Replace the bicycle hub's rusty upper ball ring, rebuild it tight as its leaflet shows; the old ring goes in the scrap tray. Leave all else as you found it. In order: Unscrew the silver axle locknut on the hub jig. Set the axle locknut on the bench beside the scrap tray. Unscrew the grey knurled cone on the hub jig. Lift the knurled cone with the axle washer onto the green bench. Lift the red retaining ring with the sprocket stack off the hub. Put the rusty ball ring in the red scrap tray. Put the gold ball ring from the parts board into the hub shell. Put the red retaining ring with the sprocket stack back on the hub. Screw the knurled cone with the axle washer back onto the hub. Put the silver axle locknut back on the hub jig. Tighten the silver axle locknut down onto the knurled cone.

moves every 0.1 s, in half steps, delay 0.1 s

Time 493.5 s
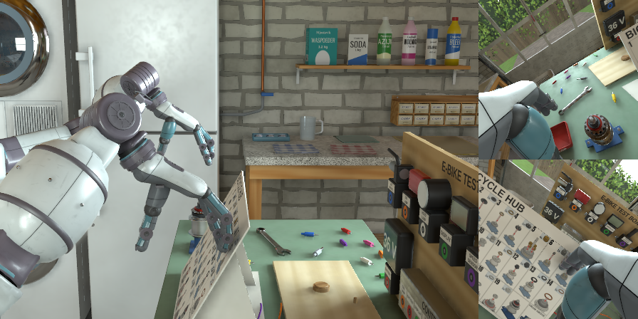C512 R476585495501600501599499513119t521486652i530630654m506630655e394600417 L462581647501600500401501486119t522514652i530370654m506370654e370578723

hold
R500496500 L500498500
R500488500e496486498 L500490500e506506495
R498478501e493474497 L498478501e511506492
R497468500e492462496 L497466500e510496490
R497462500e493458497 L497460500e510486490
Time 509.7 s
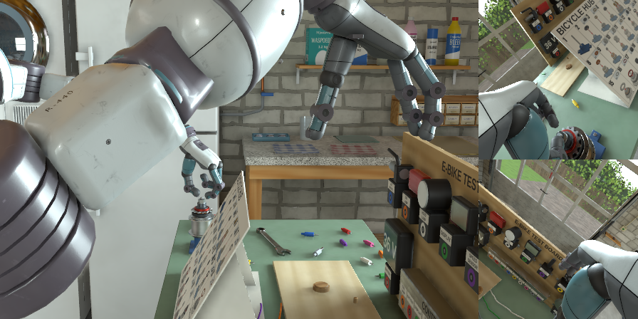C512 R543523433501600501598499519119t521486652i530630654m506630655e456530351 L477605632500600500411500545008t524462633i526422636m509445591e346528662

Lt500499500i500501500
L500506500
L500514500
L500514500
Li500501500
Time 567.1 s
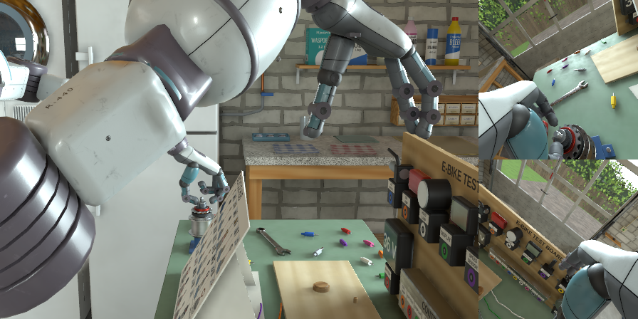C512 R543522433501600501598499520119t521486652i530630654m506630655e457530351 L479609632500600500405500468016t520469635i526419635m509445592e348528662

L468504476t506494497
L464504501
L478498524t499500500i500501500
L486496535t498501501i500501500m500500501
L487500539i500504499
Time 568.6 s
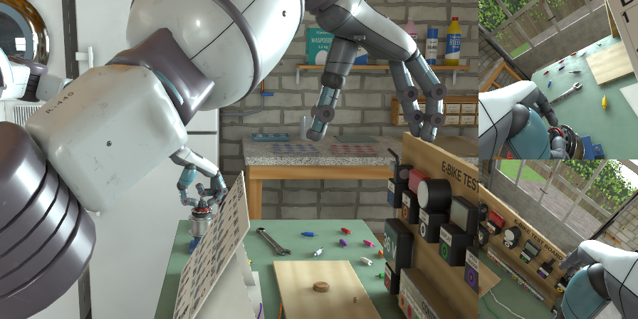C512 R544523432500600501598499519119t521486652i530630654m506630655e456530350 L475610629500600500405500468010t527463632i526419635m509445593e345526662

L483498535t497502501
L484500539
L512502533i500505499
L541504522i500505499
L542500500
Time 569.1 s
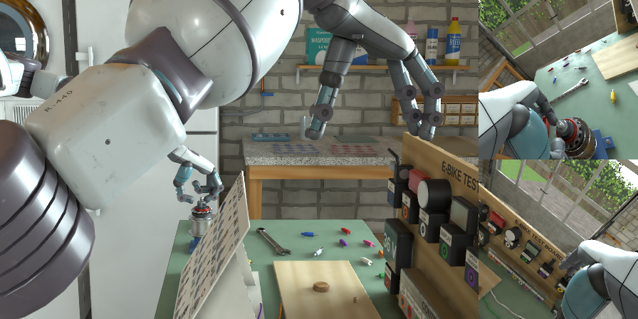C512 R543523433501600501598499520119t521486652i530630654m506630655e456530351 L475609636500600500405500468013t524465633i526419635m509445593e343524662

L522500476i500499500
L517498463t503497499i500499500e523510501
L516500457t507496499e526508501
L493500460t509495498
L468504473t508494497
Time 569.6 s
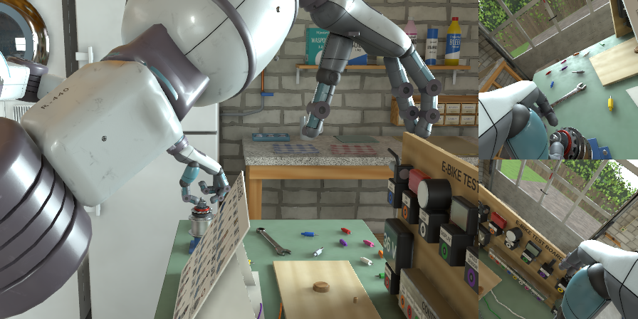C512 R543522433501600501598499519119t521486652i530630654m506630655e456530351 L478609629500600500405500469013t524466634i526419635m509445593e349527662

L466502500t502497498
L478500524t499500500
L483500535t498501501
L481502538
L483504525t499501500i500505499
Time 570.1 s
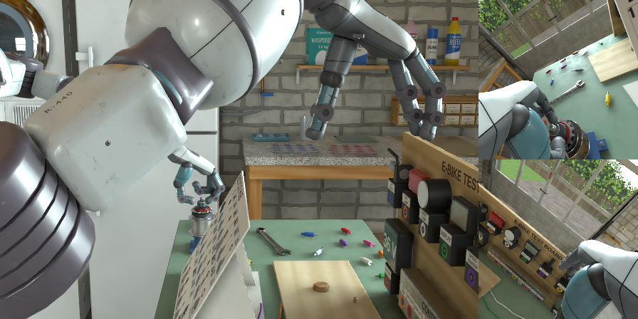C512 R543523432501600501598499519119t521486652i530630654m506630655e456530350 L474609633500600500405500469013t525464633i526415636m509445593e344524662

L490504510i500506499
hold
Li501506498
hold
L503502498
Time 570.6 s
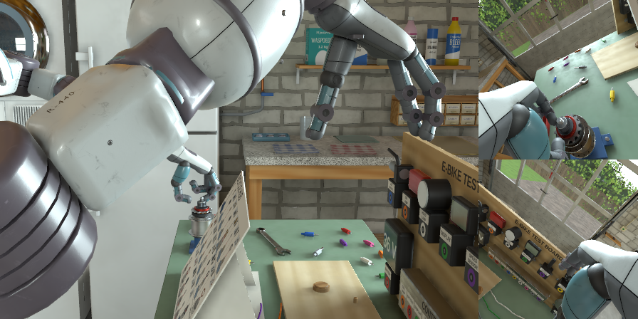C512 R544523433501600501598499519119t521486652i530630654m506630655e457530351 L472609635500600500405500468013t524465633i525417636m509445593e341523662

L525502504i501506498
L546500509
L542500497i500502500
L522500476i500497501
L519502464
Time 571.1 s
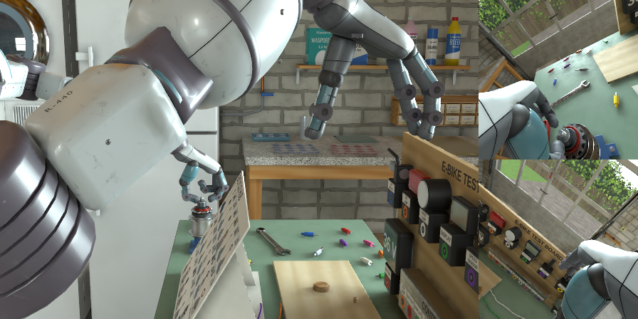C512 R543522433501600501598499520119t521486652i530630654m506630655e457530351 L478609636499600500405499468013t521468635i526423634m509445593e346526662

L519502462t505496498i499497501
L497502465t506495497
L470506475t506495497
L466504500t502498498
L476498525t499501500
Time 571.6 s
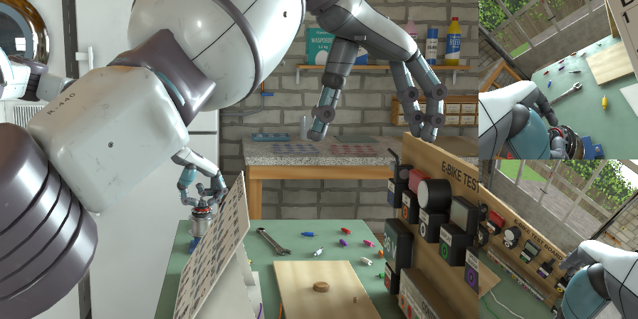C512 R544523432500600501598499519119t521486652i530630654m506630655e456530350 L476610628500600500405500468011t526464632i526419635m509445593e347526662

L483498535t498501501
L484500539
L512504531i501505498
L541504522i501505498
L542500500
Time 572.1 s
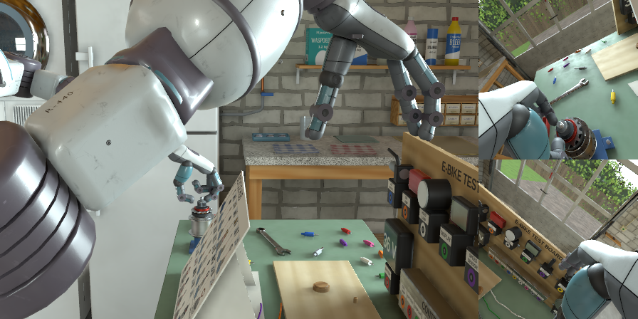C512 R543523433501600501598499519119t521486652i530630654m506630655e457530351 L477609636500600500405500468012t524465633i526419635m509445593e345525662

L522500476i500500501
L516500464i500499501
L517500458t507496498
L495502462t509495497
L468506473t508494497
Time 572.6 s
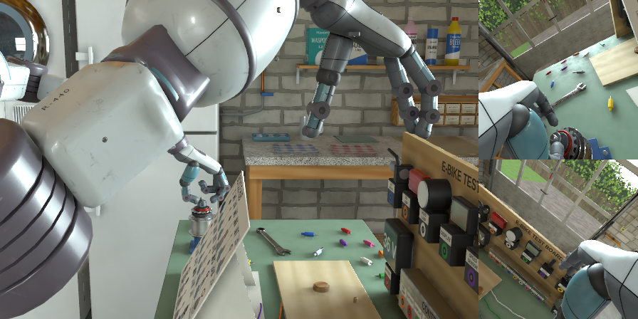C512 R543522433501600501598499519119t521486652i530630654m506630655e456530351 L478609629500600500405500469013t524466634i526419635m509445593e349528662

L466504500t502497499
L478498524t498500501
L483498535t497501501
L484502539
L512504533t499501500i500505498
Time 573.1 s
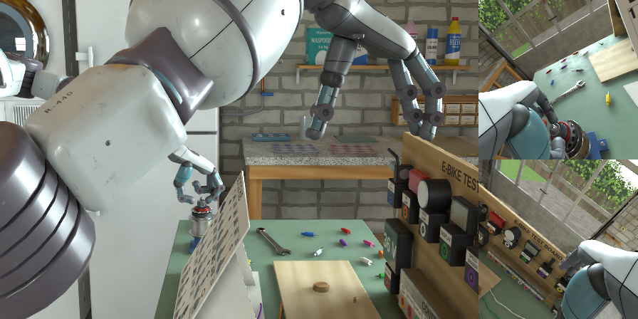C512 R543523432501600501598499519119t521486652i530630654m506630655e456530350 L474608633500600500405500469013t525464633i526415636m509445593e344524662

L541506522
L542500500
L522500476
L516500464i500499501
L516500457t507496498
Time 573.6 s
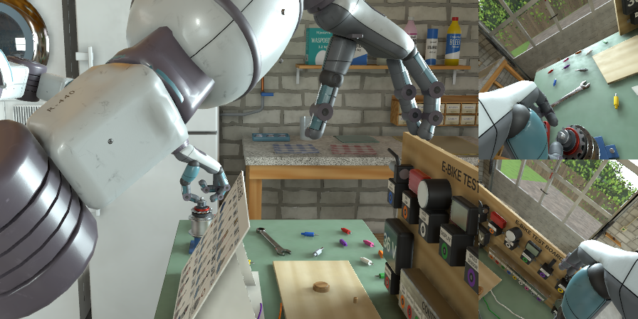C512 R543522433501600501598499520119t521486652i530630654m506630655e457530351 L478609635500600500405500468015t517468635i526419635m509445593e347527662

L493502460t509494497
L467504472t508493497
L466504500t502497499
L478498524t499501501
L483500535t498502501
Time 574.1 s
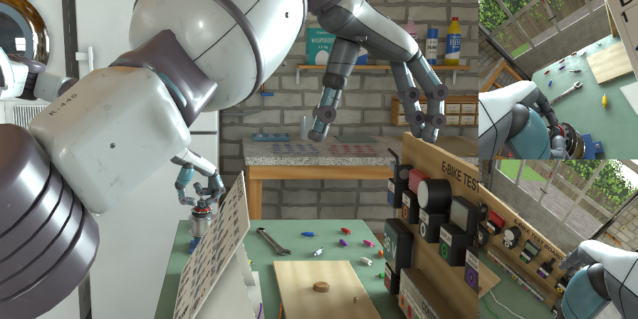C512 R544523432501600501598499519119t521486652i530630654m506630655e456530350 L475609629500600500405500469012t526463633i526416636m509445593e345525662

L485502541i500503499
L512502533i500505498
L541502522t499500500i500506498
L540500498i500502499
L522502476
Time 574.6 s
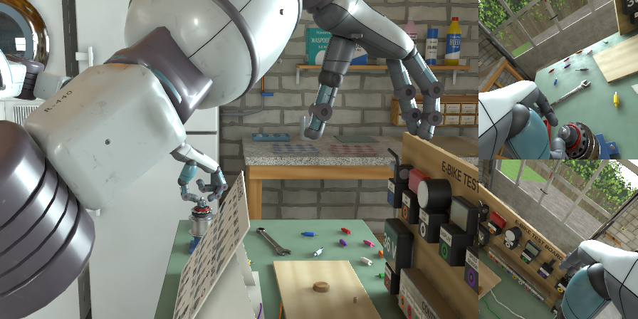C512 R543523433501600501598499520119t521486652i530630654m506630655e457530351 L478609636499600500405499468015t521468634i526420635m509445593e346526662

L516500464i500499500
L515502459t507496498e523508501
L493502460t509495497
L470504472t508494497
L463506500t502497499
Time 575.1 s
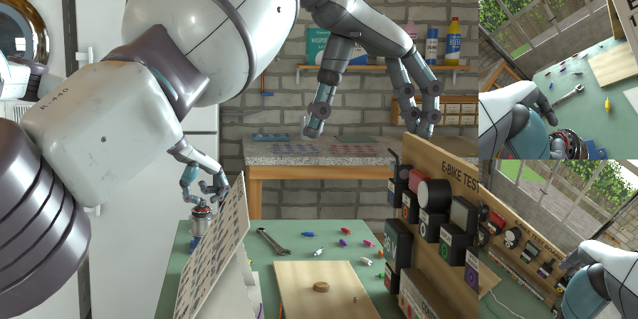C512 R544523432500600501598499519119t521486652i530630654m506630655e456530350 L477609628500600500405500469011t526464632i526419635m509445593e347526662

L478498524t499500501
L484498536t498502501
L485502538
L512502531t499501500i500505499
L543500518i500505499
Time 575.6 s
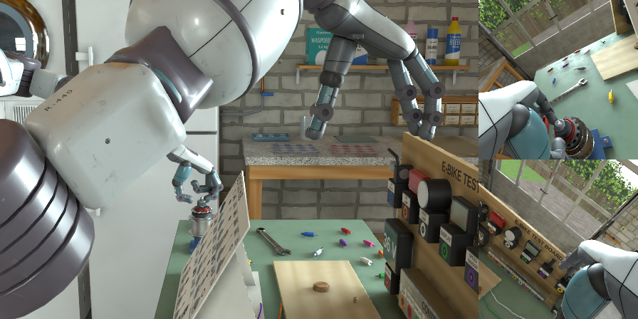C512 R543523433501600501598499519119t521486652i530630654m506630655e456529351 L473609635500600500405500468013t525465633i526416635m509445593e342523662

L543498498
L522500476i500500501
L516500464t503496499i500499500
L517502463t506496498
L504500485t506495498
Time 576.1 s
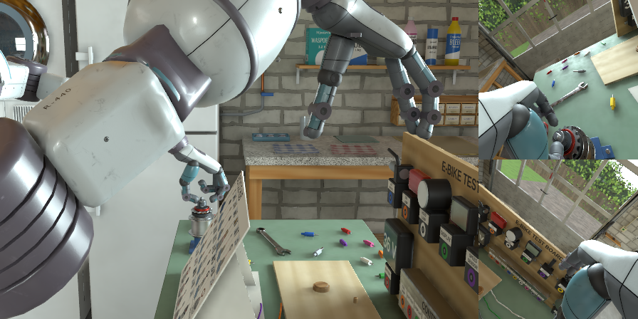C512 R542522433501600501598499520119t521486652i530630654m506630655e456529351 L479608632500600500405500468016t522469635i526419635m509445593e348527662

L486502505t505494497
L481498514t502495498
Lt500495498
Lt499496498
hold
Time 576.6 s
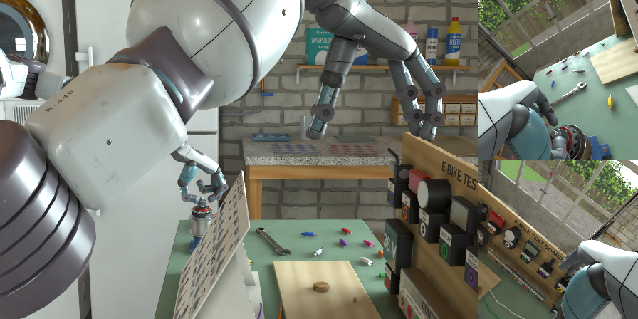C512 R543522433501600501598499519119t521486652i530630654m506630655e456529351 L476608632500600500405500468010t526463632i526419635m509445593e346525662

Lt498499500
hold
Lt498500500
Lt499500500
hold
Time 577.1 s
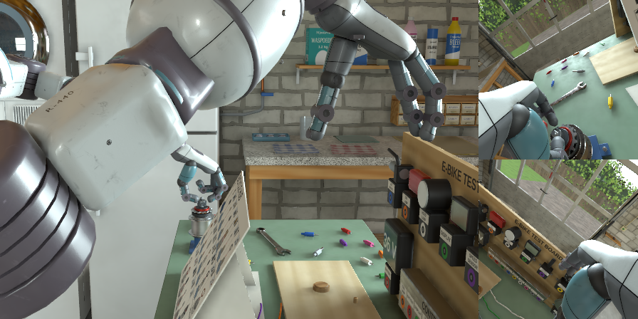C512 R543523433501600501598499519119t521486652i530630654m506630655e456529351 L477608632500600500405500468010t524463632i526419635m509445593e346525662

Lt500501501
Lt500502501
hold
hold
Lt500497500i500503500
Lt500495500i500505500
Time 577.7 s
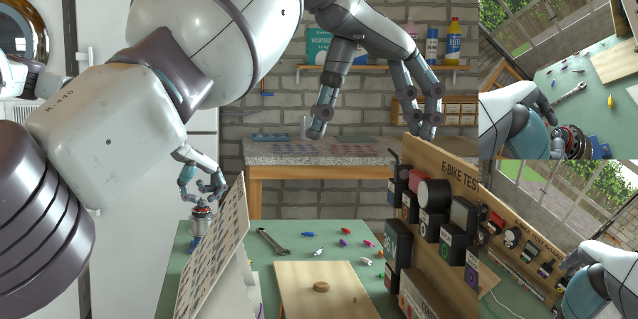C512 R543523433501600501598499519119t521486652i530630654m506630655e456529351 L477608632500600500405500468012t524465633i526419635m509445593e346525662

hold
Lt500502500i500505500
Li500502500
Lt501498498i501503498m500500499
Lt501493497i501506497m500501496
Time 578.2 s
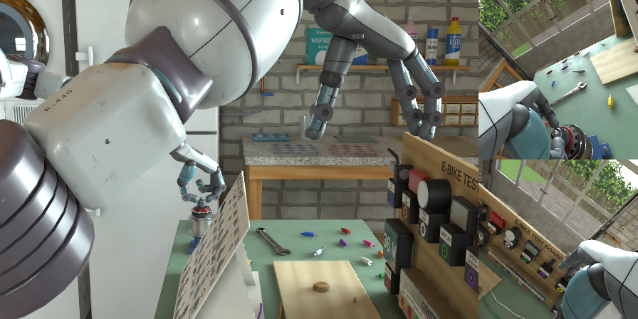C512 R543523433501600501598499519119t521486652i530630654m506630655e456529351 L477608632500600500405500468008t524464633i526424636m509445593e346525662

Lt501489496i502509496
Lm500500496
Lt501488496i502511495m500500496
Lm500500496
L500500500500514500500m500500496
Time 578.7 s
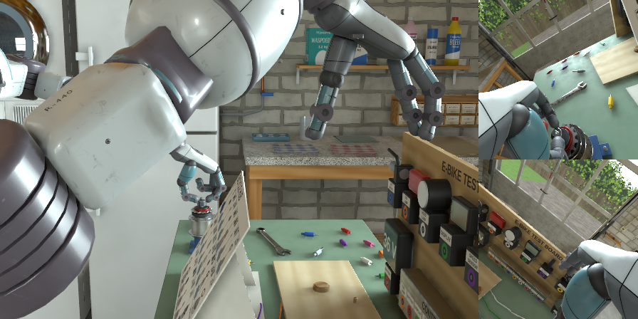C512 R543523433501600501598499519119t521486652i530630654m506630655e456529351 L477608632500600500405500468007t524462633i527424635m509446587e346525662

L500500500500540500500m500500496
L502500499500560500500
L502500499499564498500t501489495i502512494m500500496
L502500499497562500500
L502500499497560500500
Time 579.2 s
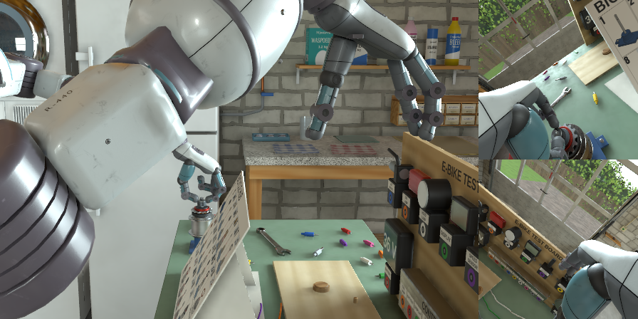C512 R543523433501600501598499519119t521486652i530630654m506630655e456529351 L477608632500600501400500503007t525462634i526424636m509446581e344524662

L502500499500560500500m500498499
L502500499500560500500
L502498499499556498500
L502498499497520500500
L500498500498474501500
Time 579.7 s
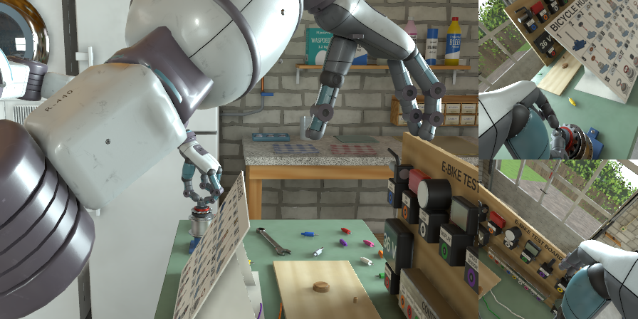C512 R543523433501600501598499519119t521486652i530630654m506630655e456529351 L477608632500600501415500553008t525462634i526424636m509444579e348527662

L500498500501446502500
L498500501502438499500
L498500501502440499500
L498500501500440500500
L498500501500440500500
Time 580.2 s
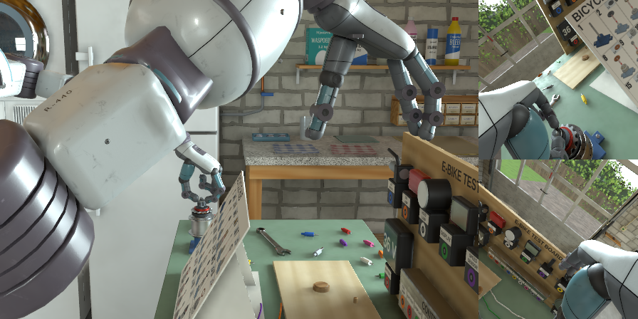C512 R543523433501600501598499519119t521486652i530630654m506630655e456529351 L477608632500600500401500517008t525463634i526424636m509444579e344524662

L498500501502436499500
L498498501502432499500
L499498498503426500500
L499500498503414500500e548526502
L499500498503404500500
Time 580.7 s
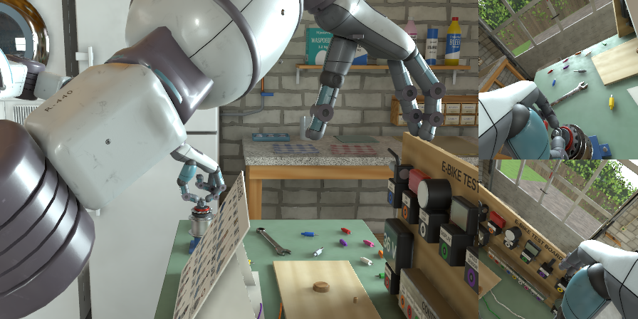C512 R543523433501600501598499519119t521486652i530630654m506630655e456529351 L476608632500600499411500454008t525463634i526424636m509444579e349528662

L499498498503396500500
L499498498504404502500
L499498498505440504500
L502496499
L500494500502496503500
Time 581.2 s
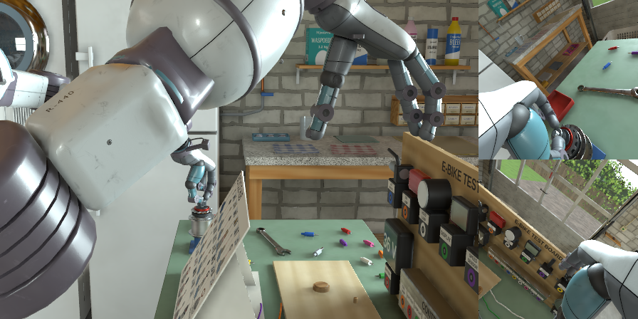C512 R544523433501600501598499519119t521486652i530630654m506630655e456530351 L476608632501600499462500408008t525463634i526424636m509444579e363536661

L500494500
L500496500
hold
L500500500
hold
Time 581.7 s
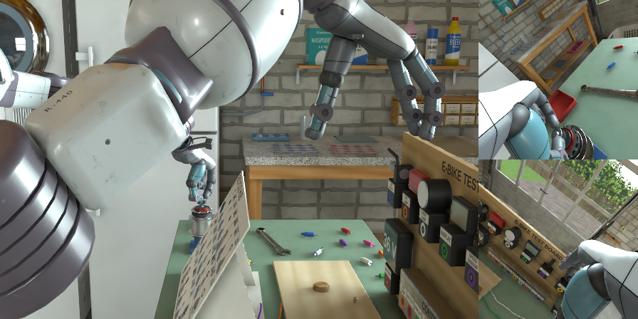C512 R543523433501600501598499519119t521486652i530630654m506630655e456530351 L476607632500600500463500407008t525463634i526424636m509444579e365537661

L500498500
L500486500
L500472500
L500460500
L504454502
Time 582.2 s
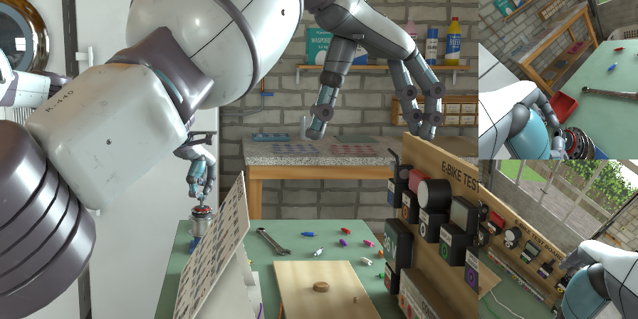C512 R543523433501600501598499519119t521486652i530630654m506630655e456530351 L476603632500600500463500407008t525463634i526424636m509444579e365536661

L522450506500498500500t499488495
L541456512
L570472521500496500500e556508492
L590488529500494500500e572514487
L597510531500494500500
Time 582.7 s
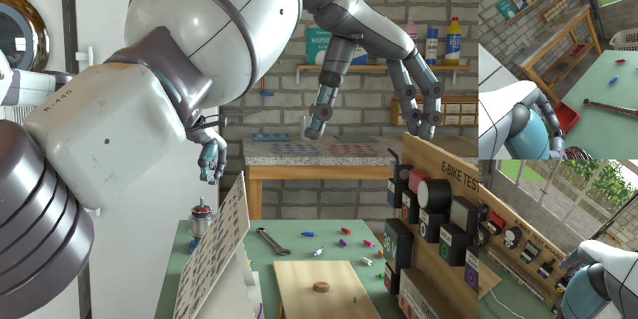C512 R543522433501600501598499519119t521486652i530630654m506630655e456529351 L489593637500600500466500406008t523463634i526424636m509444579e375536660

L590536529500494500500
L572562522502494499500
L552584517
L533598511503496498500e530536483
L520604508502494499500e524536485
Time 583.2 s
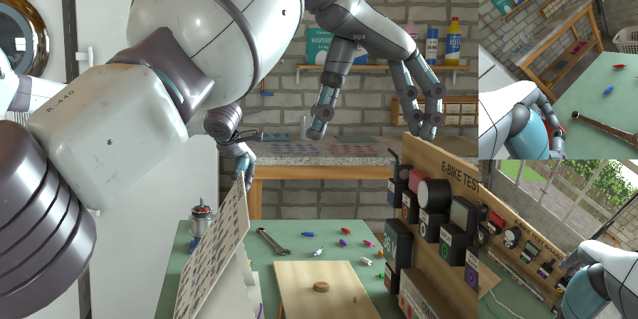C512 R544523433501600501598499519119t521486652i530630654m506630655e456529351 L505606642499600499470499405008t523463634i526424636m509444579e387544655

L514604505500494497500e518536484
L508606501500494497500e514540485
L504592502e509534486
L499580498502498499500e508532487
L500554500e504520492
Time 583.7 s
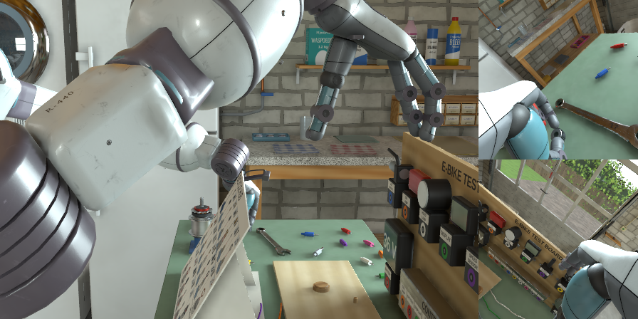C512 R543523433500600501598499519119t521486652i530630654m506630655e456530351 L508631643499600500474499403008t523463634i526424636m509444579e393553651

L499538498
L497520500
hold
hold
hold
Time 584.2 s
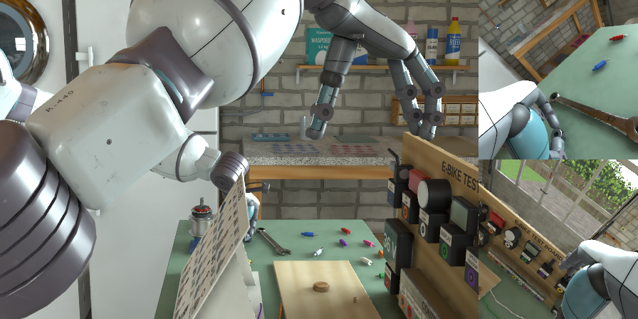C512 R543523433501600501598499519119t521486652i530630654m506630655e456530351 L508638643500600500474500403008t523463634i526424636m509444579e393556650

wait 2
L500504500
L500506500t502488494
L500508500
L500508500
L500510500
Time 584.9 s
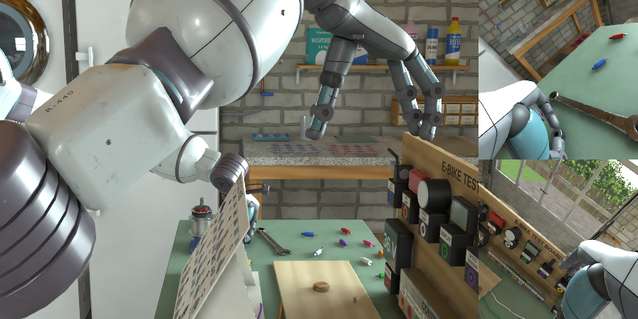C512 R543523433501600501598499519119t521486652i530630654m506630655e456530351 L508639643500600500474500403008t524463634i526424636m509444579e393557650

L500510500
L500500500
hold
hold
hold
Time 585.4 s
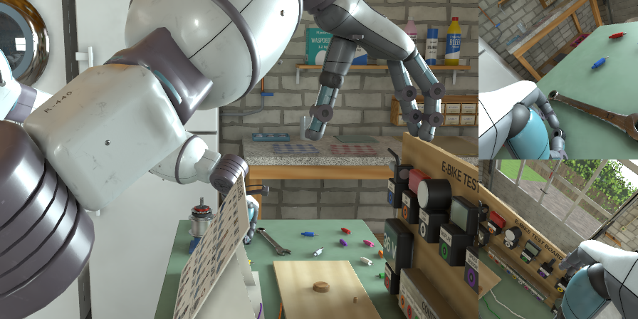C512 R543523433501600501598499519119t521486652i530630654m506630655e456530351 L508640643500600500474500403008t524463633i526424636m509444579e393557650

hold
hold
L500500500500498500500t500494498i501506498
Lt499500500i500501500
Lt500501500i500499500
L500498500
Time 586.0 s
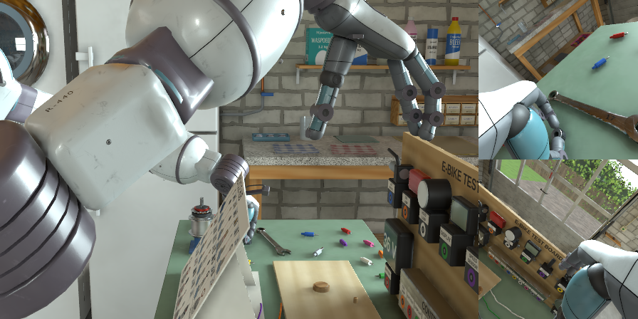C512 R543523433501600501598499519119t521486652i530630654m506630655e456530351 L508639643500600500475500403009t524463634i526424636m509444579e394557650

L500488500t500502500i500498500
L500472500500502500500t500501500i499497500m500501506
L500452500500510500500t500504500i499495500m500502509
L500434500500520500500t500507500i499492499m500502509
L497418500500530500500t500509500i499491499m500500507
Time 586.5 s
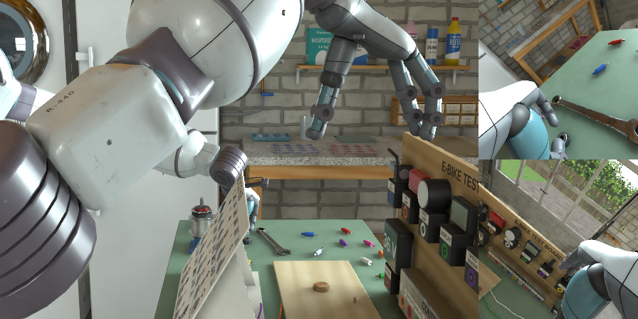C512 R543523433501600501598499519119t521486652i530630654m506630655e456530351 L508633643500600500471500404013t524466634i526419636m509446586e392555651

L494408499500536500500t500509501i499491500m500500505e458448528
L490404497498538501500t500505500i499494500e453444527
L486404495497540500500e449446525
L480404492497540500500
L469410491498540501500
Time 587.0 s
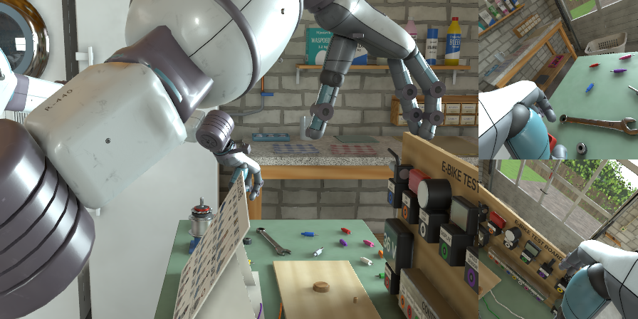C512 R543523433501600501598499519119t521486652i530630654m506630655e456529351 L506609642500600501442501419028t524476634i525409635m509446592e382543657

L456416487498540501500
L441430483497540500500
L424458476497538500500
L413486472497538500500
L410514471498540501500
